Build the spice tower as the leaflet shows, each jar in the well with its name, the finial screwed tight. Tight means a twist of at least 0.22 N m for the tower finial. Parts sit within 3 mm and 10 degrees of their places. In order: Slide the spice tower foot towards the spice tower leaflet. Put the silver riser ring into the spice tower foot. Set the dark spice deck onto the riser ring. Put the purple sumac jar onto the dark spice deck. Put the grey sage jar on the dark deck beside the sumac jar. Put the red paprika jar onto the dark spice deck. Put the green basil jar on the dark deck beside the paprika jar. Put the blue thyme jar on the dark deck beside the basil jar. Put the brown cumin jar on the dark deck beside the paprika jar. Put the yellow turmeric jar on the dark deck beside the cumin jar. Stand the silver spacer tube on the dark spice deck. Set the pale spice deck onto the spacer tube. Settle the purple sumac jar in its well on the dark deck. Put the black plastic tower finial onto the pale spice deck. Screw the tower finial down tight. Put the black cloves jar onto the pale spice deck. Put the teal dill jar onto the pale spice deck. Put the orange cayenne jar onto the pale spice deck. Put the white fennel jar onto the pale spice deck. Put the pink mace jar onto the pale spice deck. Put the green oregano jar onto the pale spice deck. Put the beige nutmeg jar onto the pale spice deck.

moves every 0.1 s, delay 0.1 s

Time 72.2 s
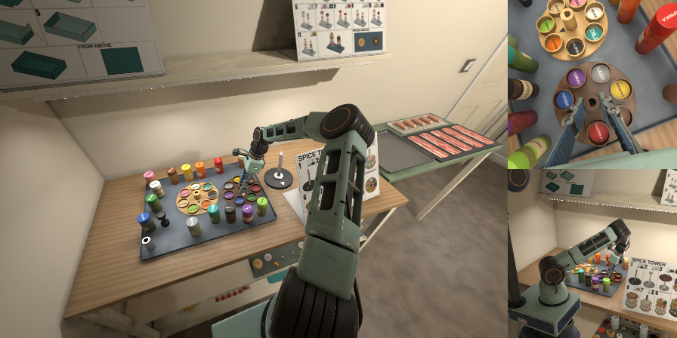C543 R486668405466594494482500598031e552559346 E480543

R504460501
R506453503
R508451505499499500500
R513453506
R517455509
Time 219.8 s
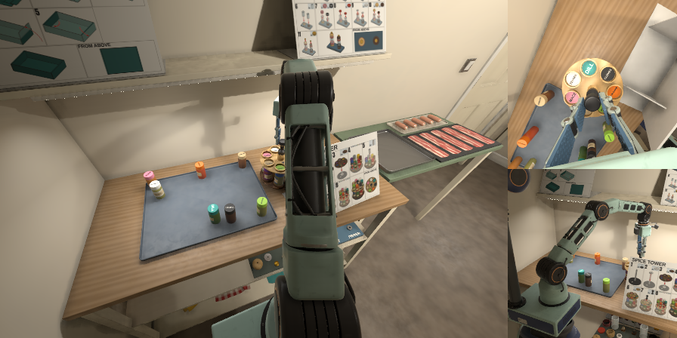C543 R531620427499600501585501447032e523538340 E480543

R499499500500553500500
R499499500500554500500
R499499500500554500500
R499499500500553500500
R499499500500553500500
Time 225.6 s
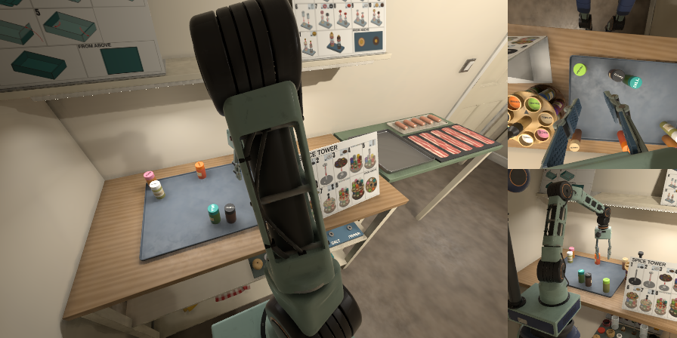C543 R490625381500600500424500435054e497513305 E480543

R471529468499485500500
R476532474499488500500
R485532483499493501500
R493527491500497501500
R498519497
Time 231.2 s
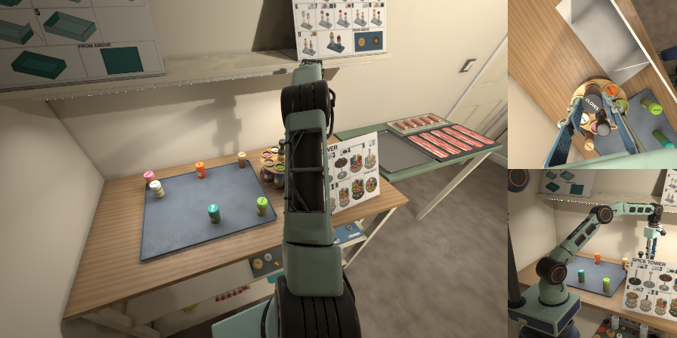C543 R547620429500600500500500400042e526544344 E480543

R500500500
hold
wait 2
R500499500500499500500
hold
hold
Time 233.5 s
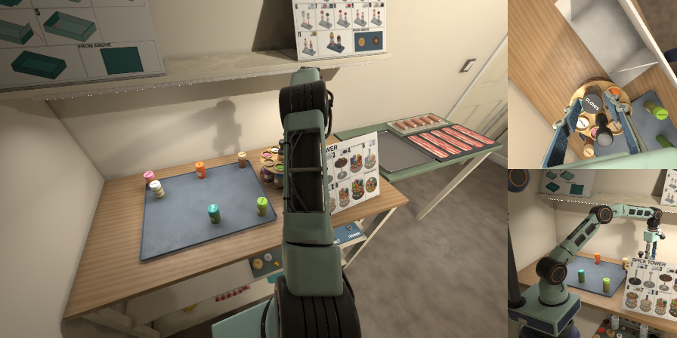C543 R548625429501600500501500400054e525544344 E480543

R499475499
R497467498500499500500
R489468492500497499500
R478478484500496498500
R467488477500495498500
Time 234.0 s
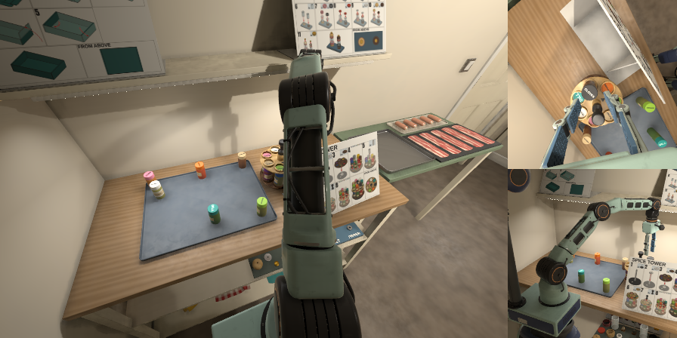C543 R544611426502600501504501400054e524540341 E480543

R461498472500493497500
R459505470500492497500
R458509470500492497500
R459511470499492496500
R460513471499491496500
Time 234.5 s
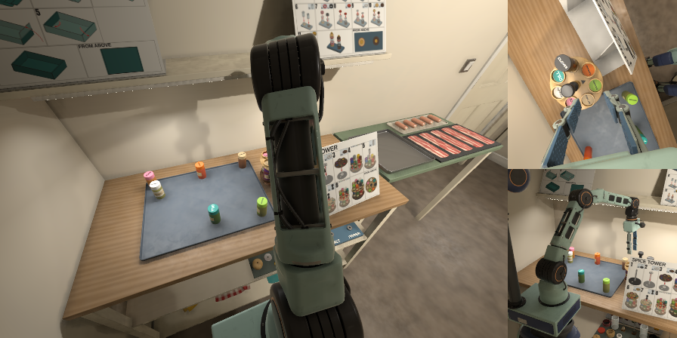C543 R523612411507600503517501401054e511523325 E480543

R459515471500491497500
R460515471501491497500
R461515472501491496500
R460517472501491496500
R460518472500491497500
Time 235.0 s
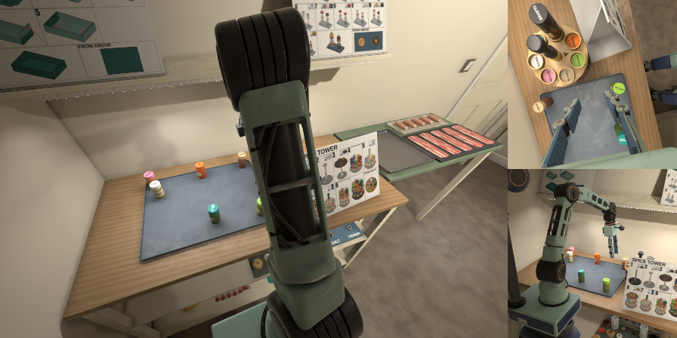C543 R500621395514599506534501406054e501516312 E480543

R461517472500491497500
R460518471501492497500
R460518472502492497500
R461519472501492497500
R462520473501493498500
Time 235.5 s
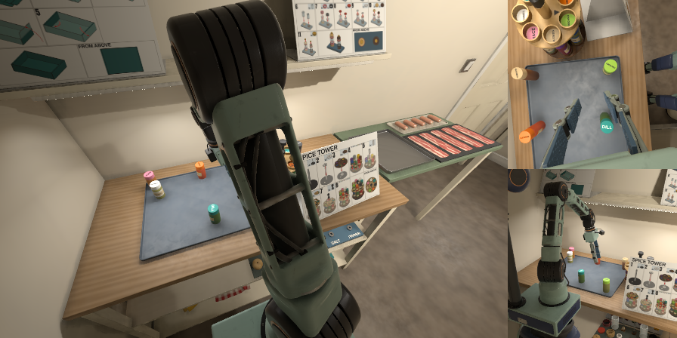C543 R478631379519597511549500413054e493514304 E480543

R463521474501494498500
R466522475501494498500e483505496
R472521480
R480520485500498500500
R488517491
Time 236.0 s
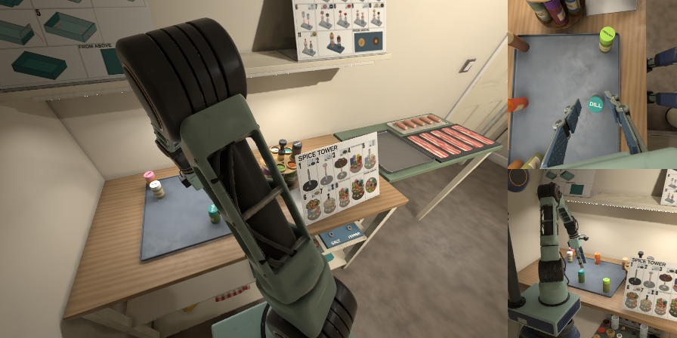C543 R461643366522596515557500418054e483517301 E480543

R495512496
R499507500
R500503500
R500501500
hold
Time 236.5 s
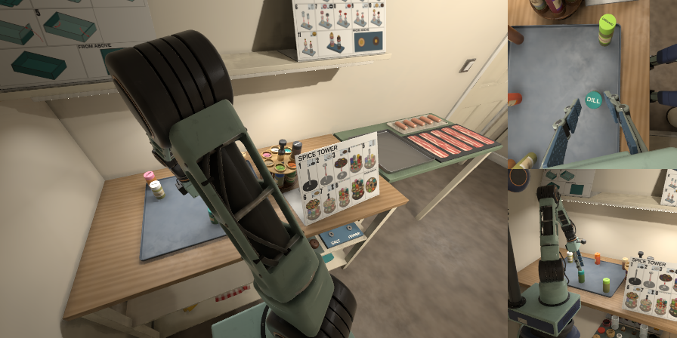C543 R458648364521597515558500418054e479520301 E480543

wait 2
R500508500
R500517500
R500520500
R500519500
R500514500
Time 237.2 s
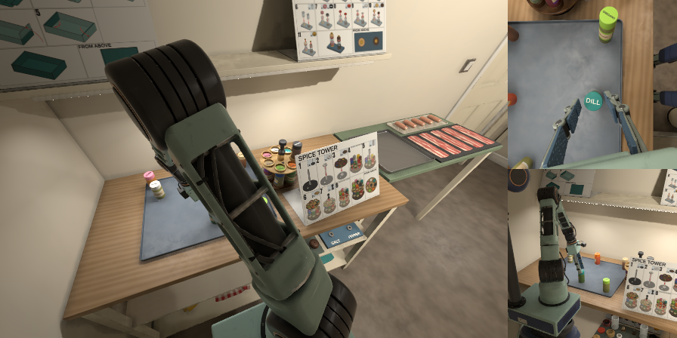C543 R458654364522597515558500418054e477523304 E480543

R500509500
hold
hold
hold
R500500500500500500479
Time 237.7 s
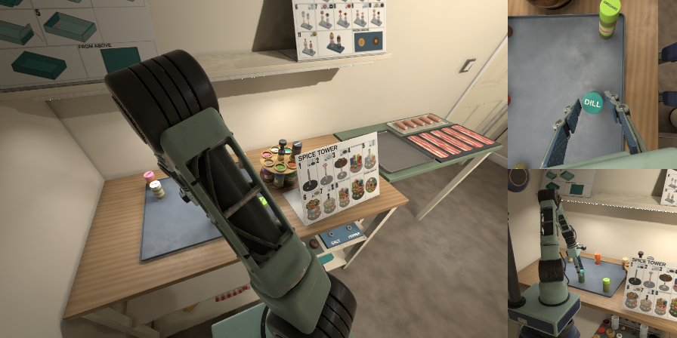C543 R458658364521597515558500418054e475525305 E480543

hold
hold
hold
hold
hold
R500494500
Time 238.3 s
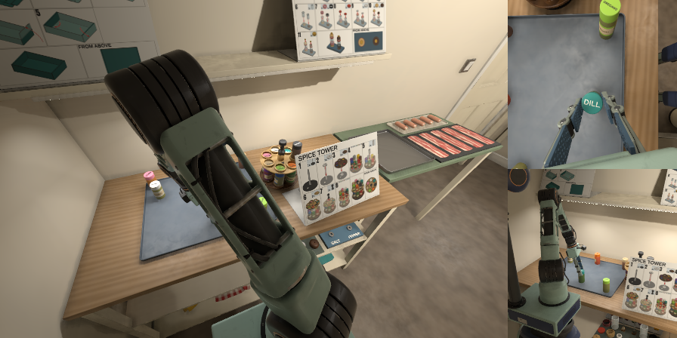C543 R458658364521597515558500418042e475525305 E480543

R501484500
R502470502500499500500
R504458504500495500500
R508451507500491500500
R512449511500487500500
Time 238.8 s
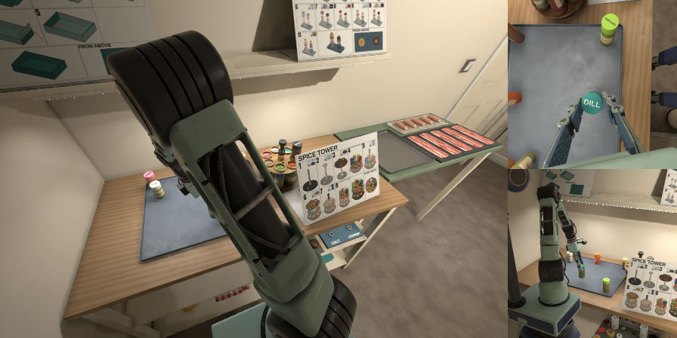C543 R459646365520597516560500420042e481519301 E480543

R515451514500484500500
R517453517500483499500
R520457520500483499500
R523462523499482499500
R526466524500482500500
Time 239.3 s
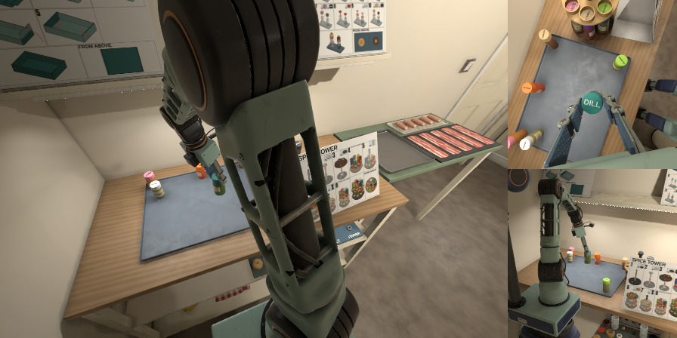C543 R468619373515597521581500442042e498509293 E480543

R526469525500482500500
R528472526500482499500
R529475529500482499500
R532477530500482500500
R534478532501482500500
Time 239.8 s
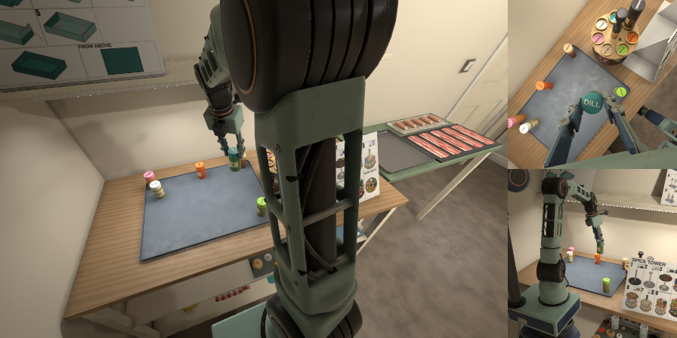C543 R483602388507597524596500473042e507507293 E480543

R536480534501483500500
R537483534500484500500
R538484535501486500500
R538486536501490499500
R539489536501495499500
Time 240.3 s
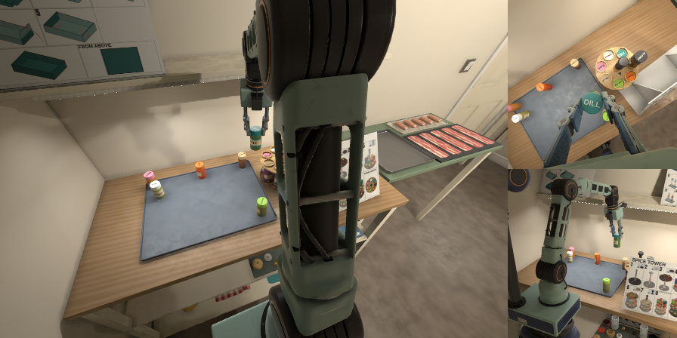C543 R503592406498597525600501504042e513509302 E480543

R539493537
R540497537
R540501537
R537508535
R532515530
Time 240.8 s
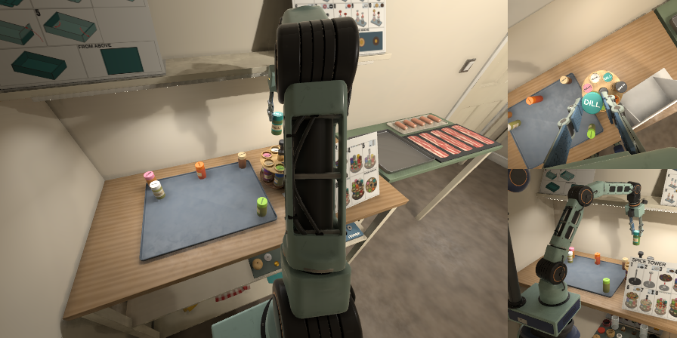C543 R525589426498597525600500508042e518520321 E480543

R526523524
R522532520
R516539515
R510543510
R505540505
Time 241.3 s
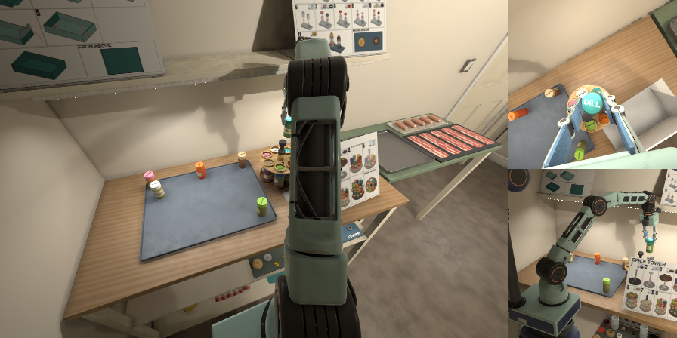C543 R538601439498597526600500508042e525532335 E480543

R502533502
R500525500
R500515499
R500507499
R500503500
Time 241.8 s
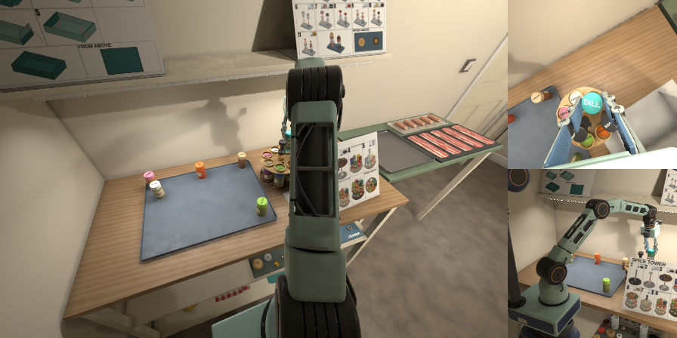C543 R540620441498596526600500508042e526535338 E480543

R500501500
hold
hold
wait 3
R500503499
R500507499
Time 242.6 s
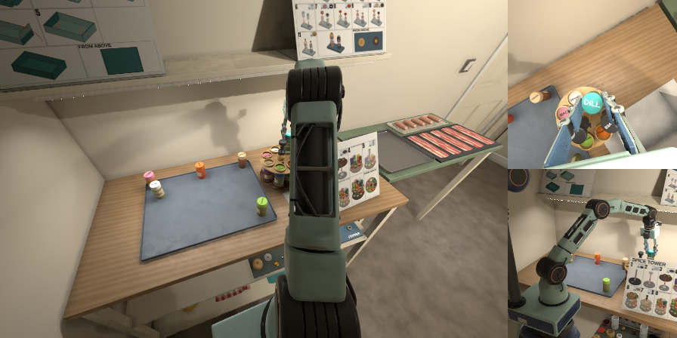C543 R540621441498596526600500508042e526536338 E480543

R500508500
R500507500
R500507500
R500508499
R500505499
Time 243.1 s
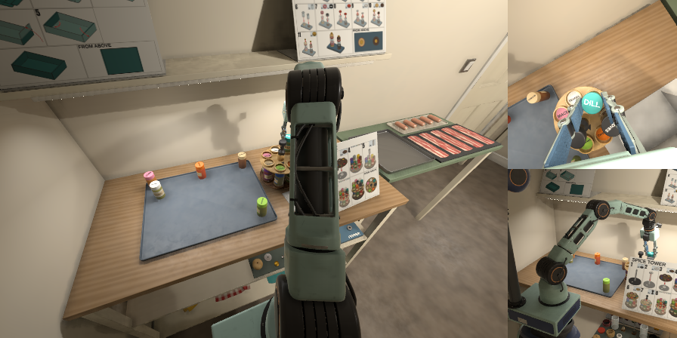C543 R540625441498596526600500508042e526536339 E480543

hold
hold
R500502500500500500515
R500502500500500500512
hold
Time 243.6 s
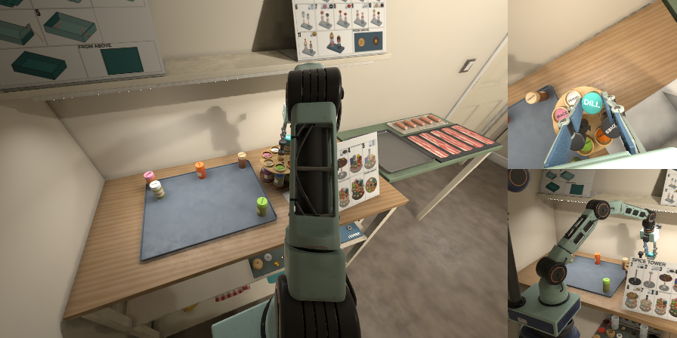C543 R540626441498596527600500508044e526536339 E480543

hold
R501494500
R500484500
R497475500
R491472499
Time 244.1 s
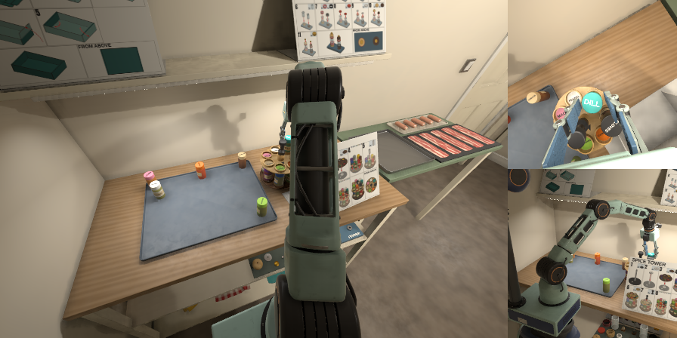C543 R540623441498596527600500508054e526536338 E480543

R479477498
R465488496501499500500
R454498495502499500500
R449505494502499501500
R448510495502498501500
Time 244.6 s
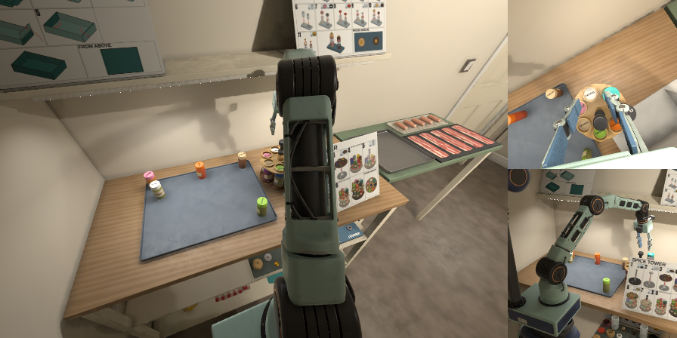C543 R526614439498596528600500509054e519530334 E480543

R448513495502498500500
R448514494503499500500
R448514494503499501500
R450515494503498501500
R450517494503498500500
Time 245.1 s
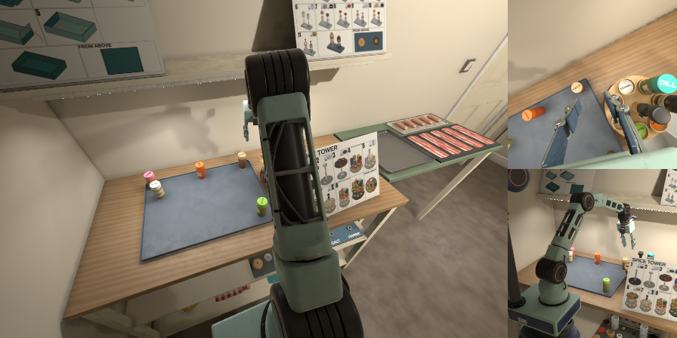C543 R497621436496594533599500511054e507528330 E480543

R449517494503498500500
R449516495503498501500
R450518495502498501500
R450518494502499501500
R449518494503499501500
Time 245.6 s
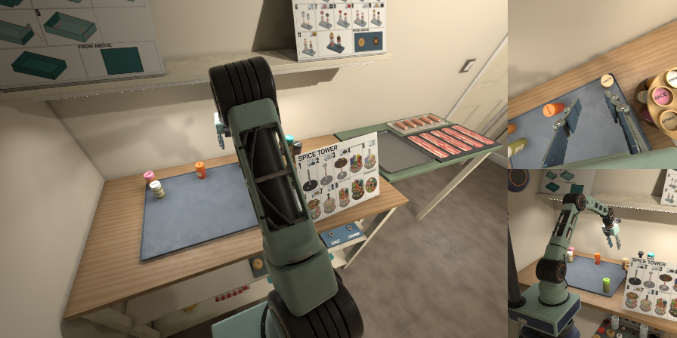C543 R469630433494593537599500515054e493532329 E480543

R449518494503498501500
R452518495502498500500
R454518495502499500500
R460517496
R469516496
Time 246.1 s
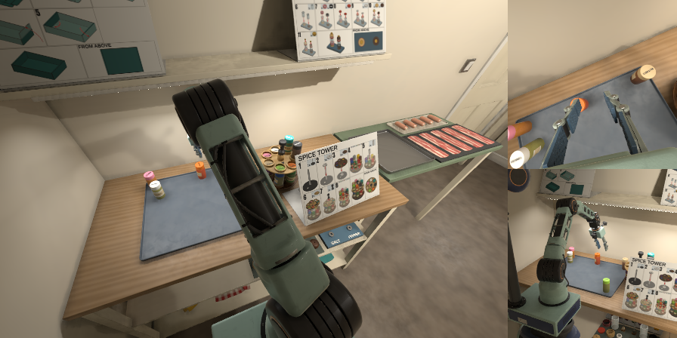C543 R442641430493591541599500517054e478540328 E480543

R481513498
R491510499
R498507500
R500503500
R500501500
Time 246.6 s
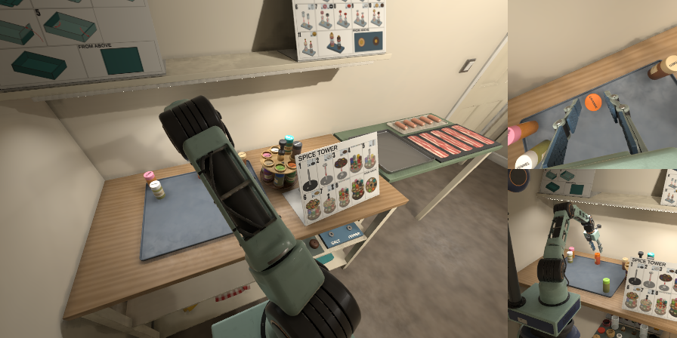C543 R432647429493591541599500517054e472547328 E480543

hold
hold
hold
R499508500
R498517499
R499522499
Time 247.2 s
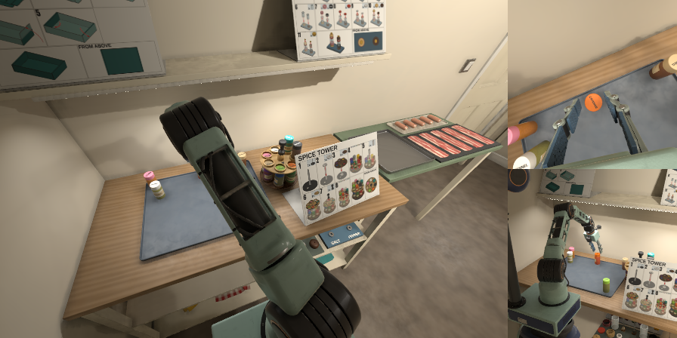C543 R432650429493591541599500517054e472547329 E480543

R500520500
R500514500
R500509500
hold
hold
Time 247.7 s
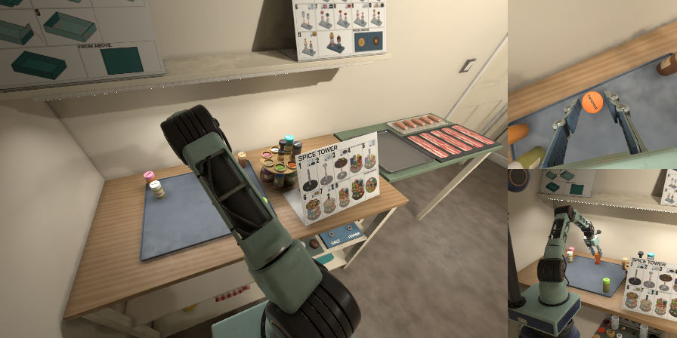C543 R432658429493591541599500517054e471552331 E480543

R500500500
hold
R500500500500499500479
hold
hold
hold
